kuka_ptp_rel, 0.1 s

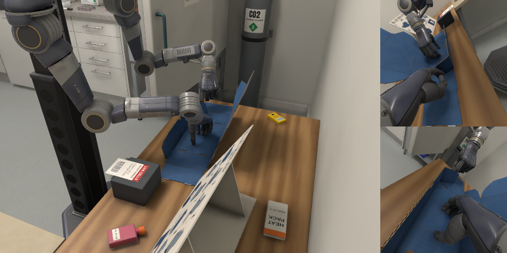R joints -19 28 -3 65 37 -80 -72, 455 56 817, 0 0 -100, -3 100 0, 54, tips 15 12 125, 21 81 125, 3 80 125, -12 81 122, -28 83 109. L joints 66 21 -45 85 52 -97 -85, 408 288 839, 1 1 -100, -33 94 1, 0, tips 33 -78 94, 29 -109 122, 5 -40 64, -9 -38 59, -21 -37 54. Torso joints 642. Base. Camera 792 -844 1507, -31 77 -56, 93 37 -1

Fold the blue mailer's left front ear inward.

R: GRIP(39.5)
L: PTP_REL {A1 -4.43, A2 2.45, A3 -0.85, A4 -2.39, A5 0.70, A6 0.03, A7 2.35}
